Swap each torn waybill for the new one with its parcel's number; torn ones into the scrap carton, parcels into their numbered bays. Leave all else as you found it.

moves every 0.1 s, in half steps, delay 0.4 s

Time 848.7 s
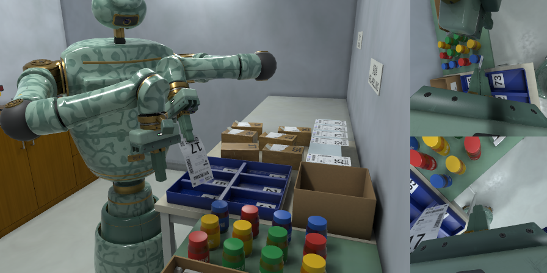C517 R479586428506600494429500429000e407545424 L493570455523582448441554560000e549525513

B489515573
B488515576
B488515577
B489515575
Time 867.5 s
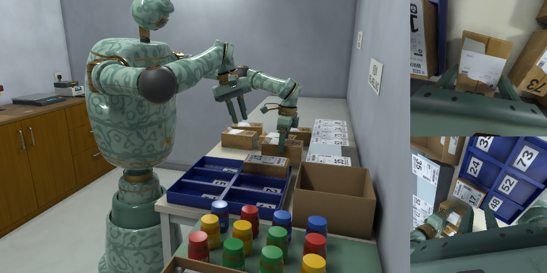C517 R530572503527596500408526471024e474531444 L571605536494600502535500594081e542543600

R498554590517514490500 L463524506501490503500
R511548584508506490500 L488512504501496503514
R511528552
R505508515501500498500
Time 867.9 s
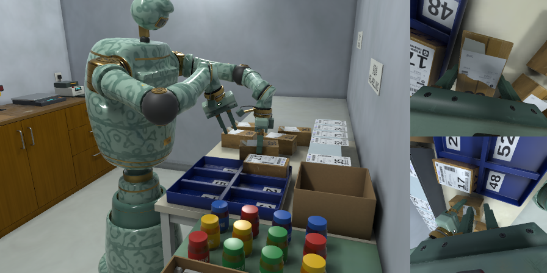C517 R523585521537592515407538499024e475546447 L550608540494600500514500599081e543544611

R501500498501500498500
R499498497
hold
L497500501499500502500
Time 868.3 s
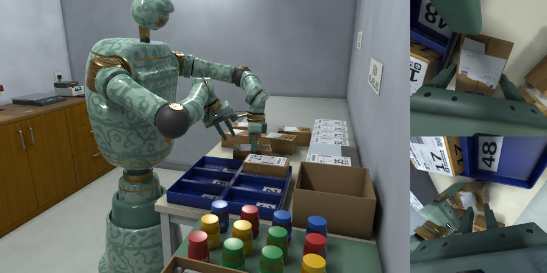C517 R524595538544588520410543509024e481556458 L545612541493600501510500600095e543546612

L496500500501500518500
L494498500503500536500
L494498500503500545500
L491498501503500545500
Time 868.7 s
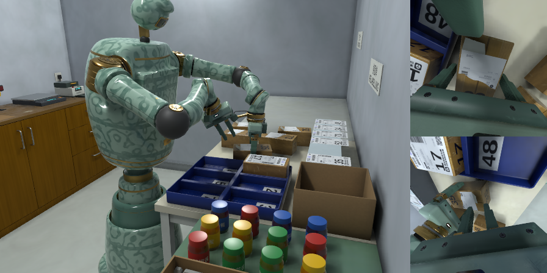C517 R524595538545587520411544509024e480557457 L545612541493600501510500600095e543546612

L494498500502500527500
L498498499499500508481
hold
hold
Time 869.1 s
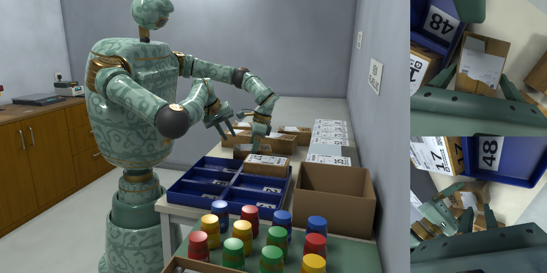C517 R525595538545587520411544509024e480557457 L544612541471596503510500600095e542547609

hold
L499498502501500498493
L499498502501500498504
hold
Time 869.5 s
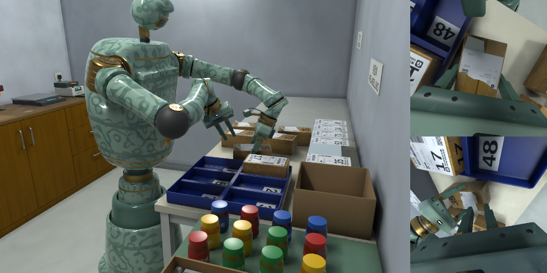C517 R524595538545587520411544509024e480557457 L543612541459591503510501600081e542549607

L498500499
hold
L498500499500500500500
L500498500
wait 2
R512516503500500496500
R524534503499500493500
R526540504499502491500
R526536504499502491500
